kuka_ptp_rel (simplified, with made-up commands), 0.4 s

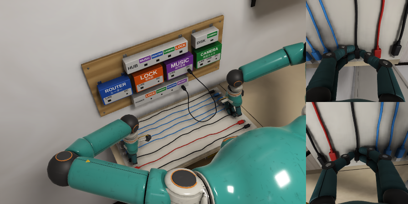R joints 98 71 -95 117 82 -72 72, 431 -241 25, 4 -10 -99, 100 -4 4, 9, tips 0 -14 145, 12 12 146, -12 12 146. L joints 92 77 -89 118 80 -71 54, 433 277 25, 6 8 -99, -98 18 -4, 9, tips 0 14 145, 12 -13 146, -12 -12 146. Torso joints 442. Base. Camera -198 363 980, 66 -23 -71, -42 -90 -11

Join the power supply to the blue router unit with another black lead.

R: PTP_REL {A1 1.60, A2 2.11, A3 -0.41, A4 3.54, A5 0.03, A6 -0.42, A7 -2.86}
R: GRIP(0.0)
R: SET_thumb({thumb_x 0.0, thumb_y 14.9, thumb_z -8.7})
R: SET_index({index_x 0.0, index_y -11.5, index_z -5.1})
R: SET_middle({middle_x 0.0, middle_y -12.6, middle_z -6.0})
L: PTP_REL {A1 1.51, A2 1.70, A3 -0.19, A4 3.64, A5 0.05, A6 -0.56, A7 -2.00}
L: GRIP(0.0)
L: SET_thumb({thumb_x 0.0, thumb_y -10.3, thumb_z -6.3})
L: SET_index({index_x 0.0, index_y 8.1, index_z -4.2})
L: SET_middle({middle_x 0.0, middle_y 9.1, middle_z -4.4})
